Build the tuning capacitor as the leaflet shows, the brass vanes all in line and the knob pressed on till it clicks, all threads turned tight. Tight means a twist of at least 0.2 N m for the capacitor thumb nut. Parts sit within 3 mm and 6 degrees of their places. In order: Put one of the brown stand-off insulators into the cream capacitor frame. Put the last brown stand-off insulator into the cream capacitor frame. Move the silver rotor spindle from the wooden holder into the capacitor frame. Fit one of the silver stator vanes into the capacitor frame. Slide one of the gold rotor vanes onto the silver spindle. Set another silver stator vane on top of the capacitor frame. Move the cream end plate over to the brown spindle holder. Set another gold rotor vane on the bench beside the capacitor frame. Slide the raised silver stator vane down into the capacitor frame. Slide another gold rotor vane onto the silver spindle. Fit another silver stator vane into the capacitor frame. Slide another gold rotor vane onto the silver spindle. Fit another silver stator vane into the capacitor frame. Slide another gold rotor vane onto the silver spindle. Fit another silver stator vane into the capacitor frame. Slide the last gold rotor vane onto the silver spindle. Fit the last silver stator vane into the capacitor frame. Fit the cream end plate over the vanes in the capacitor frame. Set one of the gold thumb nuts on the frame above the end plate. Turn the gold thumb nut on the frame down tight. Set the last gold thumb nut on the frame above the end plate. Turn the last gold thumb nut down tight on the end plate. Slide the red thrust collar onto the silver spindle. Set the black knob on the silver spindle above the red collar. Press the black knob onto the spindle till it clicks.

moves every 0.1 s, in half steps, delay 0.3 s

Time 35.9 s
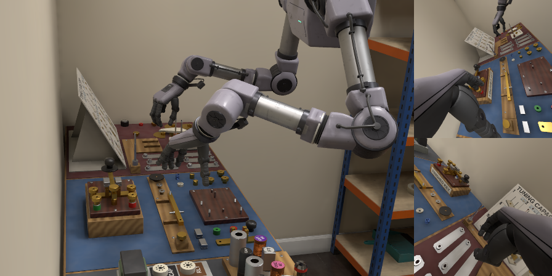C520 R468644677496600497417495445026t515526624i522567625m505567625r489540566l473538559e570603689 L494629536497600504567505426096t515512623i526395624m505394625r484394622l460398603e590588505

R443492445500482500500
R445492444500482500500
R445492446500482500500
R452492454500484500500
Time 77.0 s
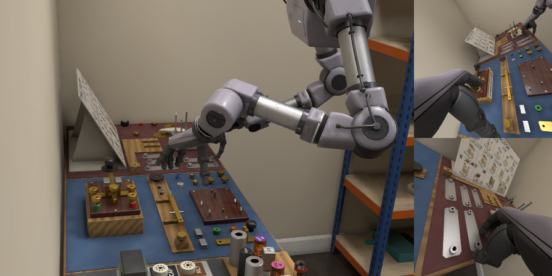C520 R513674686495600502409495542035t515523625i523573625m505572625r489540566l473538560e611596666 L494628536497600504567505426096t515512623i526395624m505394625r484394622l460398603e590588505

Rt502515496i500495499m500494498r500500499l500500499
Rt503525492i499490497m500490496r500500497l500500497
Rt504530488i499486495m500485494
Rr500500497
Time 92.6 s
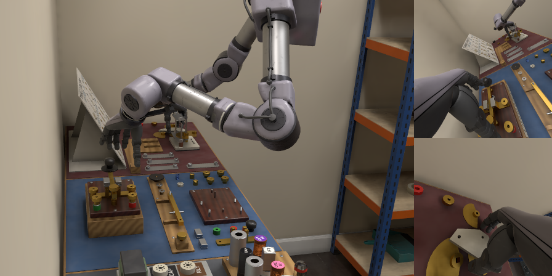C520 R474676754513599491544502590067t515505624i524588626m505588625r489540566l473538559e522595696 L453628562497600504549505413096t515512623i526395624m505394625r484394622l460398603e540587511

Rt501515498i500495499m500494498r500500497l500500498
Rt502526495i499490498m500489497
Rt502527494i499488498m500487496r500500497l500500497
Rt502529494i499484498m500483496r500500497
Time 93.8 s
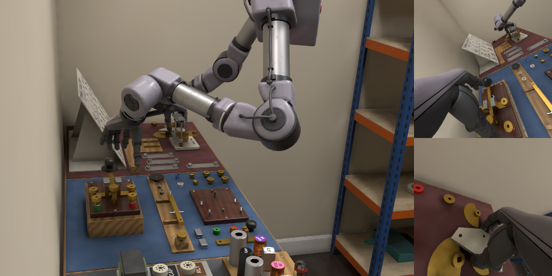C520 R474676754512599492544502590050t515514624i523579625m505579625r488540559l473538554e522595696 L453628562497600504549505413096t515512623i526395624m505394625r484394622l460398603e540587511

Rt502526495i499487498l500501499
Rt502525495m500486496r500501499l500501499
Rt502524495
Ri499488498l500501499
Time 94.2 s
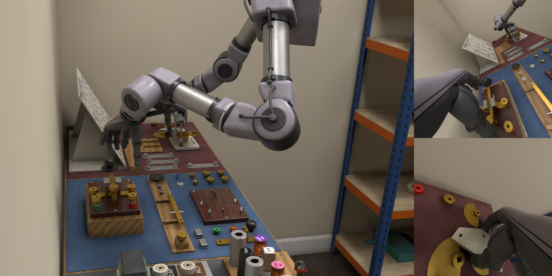C520 R474676753512599492544502590050t515514624i523579625m505580626r488542556l473539552e522595696 L453628562497600504549505413096t515512623i526395624m505394625r484394622l460398603e540587511

R498484498500498500500m500487497
R496458498500496500500t502525495
R487444491500482500500t502527495i499488499m500486497
R472446482500460502500
R464464473502444502500i499487498
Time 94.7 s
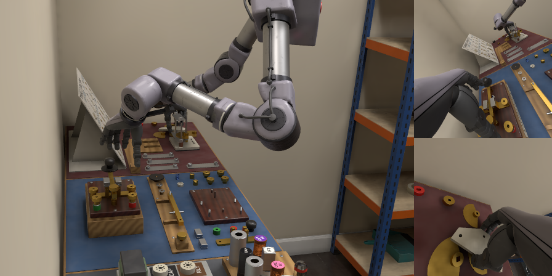C520 R474674753512599492543502590050t515514624i523579625m505579625r488543556l472540551e523596696 L453628562497600504549505413096t515512623i526395624m505394625r484394622l460398603e540587511

R459484469502440504500
R457496471500440504500t503526495
R457500471500438504500i499488498
R459502471500436506500
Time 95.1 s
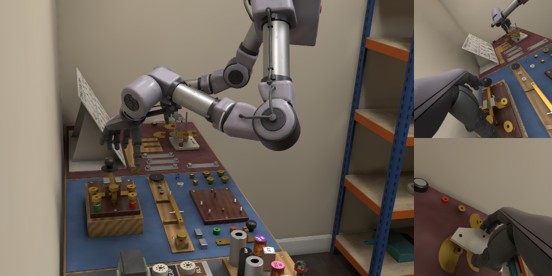C520 R469664750513599496517502599050t515514624i523579626m505579625r488543556l472540550e531600693 L453628562497600504549505413096t515512623i526395624m505394625r484394622l460398603e540587511

R465502469499438506500
R469500466498436504500
R473502466498438504500
R479504464497440506500
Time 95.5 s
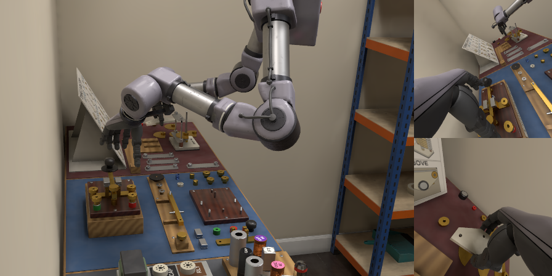C520 R459664744510599502471501596050t515514624i523579625m505579625r488543556l472540550e537602689 L453628562497600504549505413096t515512623i526395624m505394625r484394622l460398603e540588511

R485504461496438504500
R491504459496438504500
R494504454494438504500
R502506454494438502500
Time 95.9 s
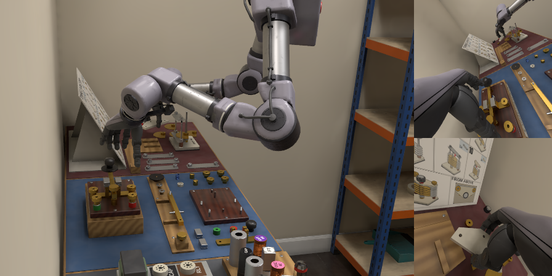C520 R453664736505600505430500571050t515514624i523579625m505579625r488543556l472540550e543604687 L453628562497600504549505413096t515512623i526395624m505394625r484394622l460398603e540588511

R506506451494436502500
R510508449494438502500
R510508447494438500500
R508518455494446500500
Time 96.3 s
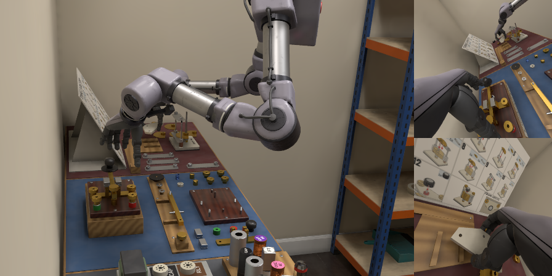C520 R452665725501600504403500525050t515514624i523579625m505579625r488543556l472540550e549604688 L453628562497600504549505413096t515512623i526395624m505394625r484394622l460398603e540587511

R505536467494460500500
R504542482496478500500
R501530492498492500500
R500516498
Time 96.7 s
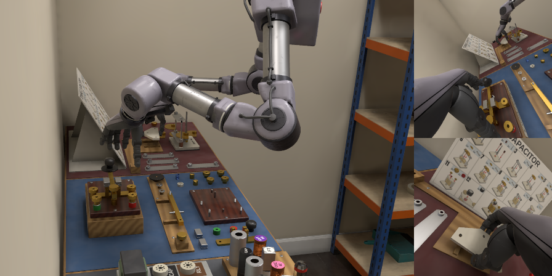C520 R454669714498600501402499482050t515514624i523579625m505579625r488543556l472540550e551604691 L453628562497600504549505413096t515512623i526395624m505394625r484394622l460398603e540587511

hold
hold
hold
Rt501513498i500494499m500493498
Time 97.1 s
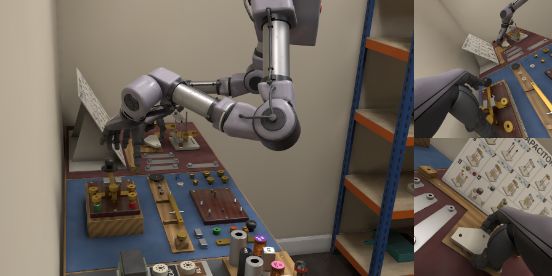C520 R454675712498600500403498476050t515514624i523579625m505579625r488543556l472540550e549604691 L453628562497600504549505413096t515512623i526395624m505394625r484394622l460398603e540587511

R500498500t499500500i500499500m500499500
Rt500499500i500501500m500501500
hold
Rt501500500i500501500m500501500
Ri500501500m500501500
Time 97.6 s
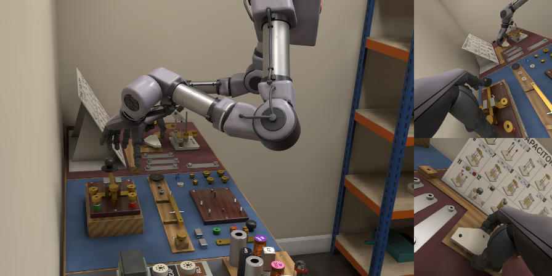C520 R454675712498600500403498476053t515512624i523579625m505579626r488543556l472540550e549604691 L453628562497600504549505413096t515512623i526395624m505394625r484394622l460398603e540587511

Rt500496500i501505500m500505500
Rt500493500i501507500m500507500r500498505l500499504
Rt500495500m500505500r500499505
Rt500498500i500502500r500500506l500499504
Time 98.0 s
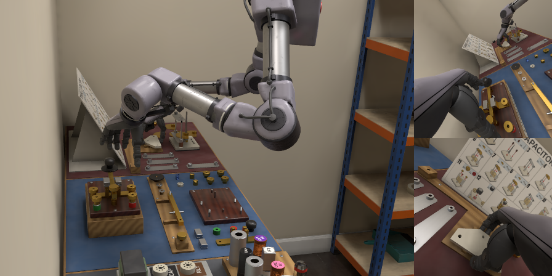C520 R454675712498600500403498476055t516511624i524581625m505581626r488543556l472540550e549604691 L453628562497600504549505413096t515512623i526395624m505394625r484394622l460398603e540587511

R500496500t500503500i500498500m500498500r500499507l501498506
R502472504t500505500i500495500m500495500
R505446512t500505500i500495500
R511434539502502500500t500504500i500495500m500495500
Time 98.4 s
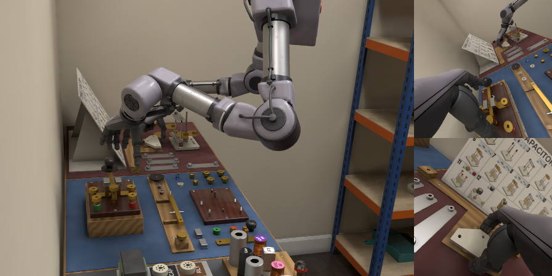C520 R454674712498600500403498476066t515505625i524587625m505587626r488542561l473539555e549604691 L453628562497600504549505413096t515512623i526395624m505394625r484394622l460398603e540587511

R520438567502506500500t500504500i500496500
R525454588502510502500t499500500i500499500m500499500
R530474598504514504500t500508500i500496500m500496499r500500499l500500499
R530494598508520503500t500501500i500499500m500499500r500500499l500500501
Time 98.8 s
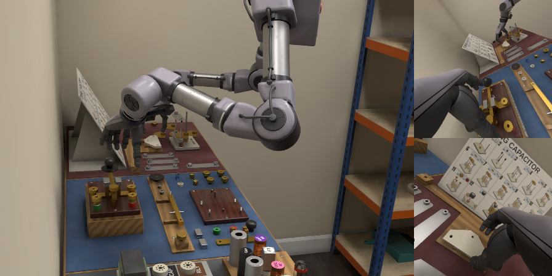C520 R455665716498600500403499477056t515510625i524582625m505582626r489540566l473537559e553603695 L453628562497600504549505413096t515512623i526395624m505394625r484394622l460398603e540587511

R530506592510524503500t500503500i500498500m500498500r500500499l500500501
R524512576510524503500t500499500i500501500m500501500r500500501l500500501
R522516570510524503500r500500501
R522520576508520503500
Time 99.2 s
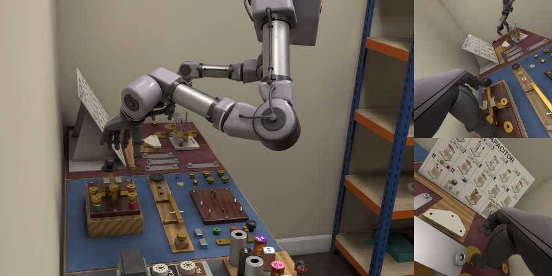C520 R462658739497600506401497490048t515515625i523578625m505578625r489540565l473537559e561597711 L453628562497600505549505413096t515512623i526395624m505394625r484394622l460398603e540587511

R525522582508514501500
R525520586506510501500
R523518582
R520516571
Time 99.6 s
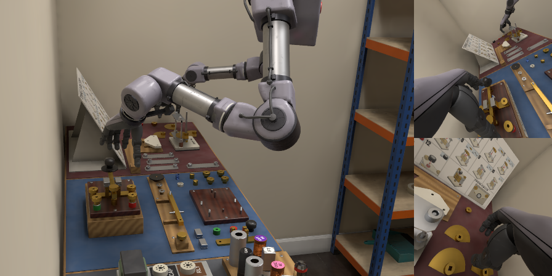C520 R468662757496599512400495506049t515515625i523579625m505579625r489540566l473537560e564594716 L453628562497600504549505413096t515512623i526395624m505394625r484394622l460398603e540587511

R515512555
R508506529
R503502510
hold
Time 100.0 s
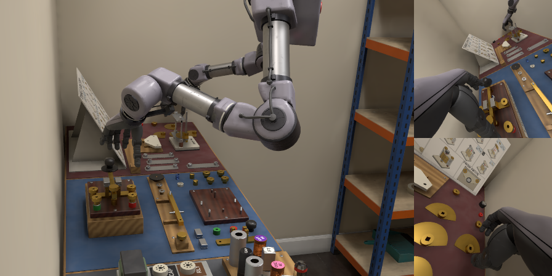C520 R472666774496599514401495509049t515515625i523579625m505579625r489540566l473537560e561590723 L453628562497600505549505413096t515512623i526395624m505394625r484394622l460398603e540587511

hold
hold
R499522486t500504500i500497500m500497500
R496542476t500507500i499493500m500493500
R496550478t500510500i499490500m500490500
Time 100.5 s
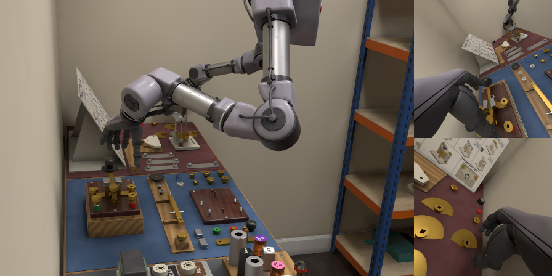C520 R473667776496599514401495509049t515515625i523579625m505579625r489540566l473537560e560589725 L453628562497600504549505413096t515512623i526395624m505394625r484394622l460398603e540587511

R497542492t500511500i499489500m500489500
R500526500t500511500i499489500m500489500
Rt500508500
Rt500507498i500495499m500496499r500500499l500500499
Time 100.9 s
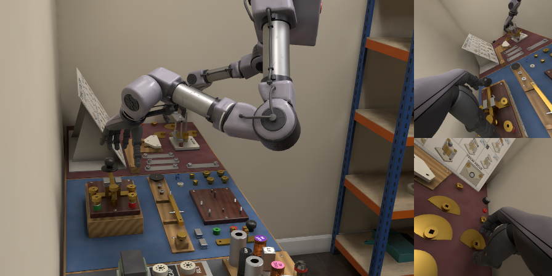C520 R473673773496599514401495509041t515519625i523575625m505575625r489540566l473537560e556592721 L453628562497600504549505413096t515512623i526395624m505394625r484394622l460398603e540588511

Rt501516495i499491497m500493497r500500497l500500497
Rt503525490i499487495m500490495
Rt503525490i499488496m500490495r500500497
Rt503524490i499488496m500489495r500500497l500500498
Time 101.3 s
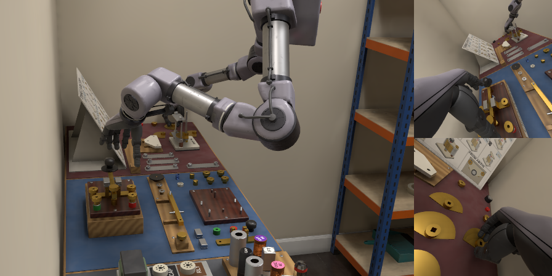C520 R472677773495599514401494509019t515529625i522565626m505563625r489540566l473537560e554592720 L453628562497600504549505413096t515512623i526395624m505394625r484394622l460398603e540587511

Rm500490496l500500498
Rr500500497l500500498
Rr500500497l500500498
R500498498
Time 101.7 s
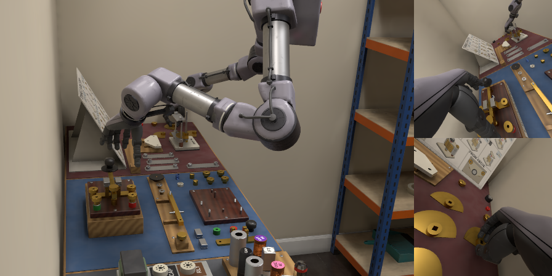C520 R473677773496599514401494509012t515534623i522561624m505560624r489540562l473537557e554592720 L453628562497600504549505413096t515512623i526395624m505394625r484394622l460398603e540588511

R502478496r500501497l500501498
R503452492t502520493i499489497m500491496l500501498
R508430477t501514495i499491497m500493497l500501498
R513418459t501515495i499490497m500492497r500501499l500501498
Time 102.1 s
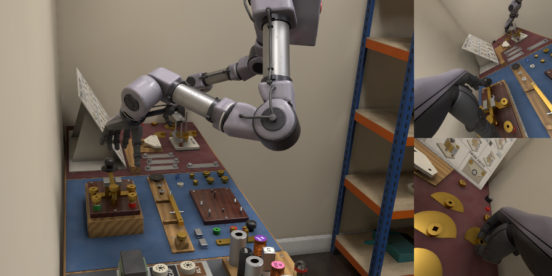C520 R473677772496599514401494509011t515534623i522561624m505560624r489540559l473537554e554592720 L453628562497600504549505413096t515512623i526395624m505394625r484394622l460398603e540588511

R517424440500498500500t502519493i499489496m500491496
R518430428t503522491i499488496m500490495r500502499l500501499
R520432422498498500500t503523491m500489495l500501499
R522434424498498500500t503524490i499486495m500487494
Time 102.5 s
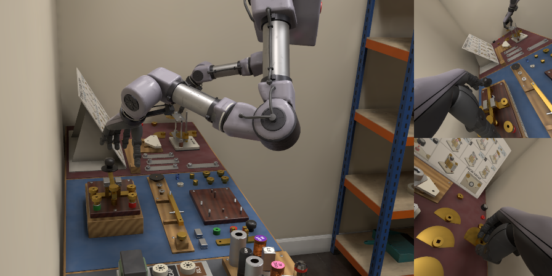C520 R475661766496599515400495508012t515534623i522561625m505561624r488542556l473539552e567590723 L453628562498600504549505413096t515512623i526395624m505394625r484394622l460398603e540587511

R522438426m500488495
R522440422498498500500
R521450420498496500500
R521464420
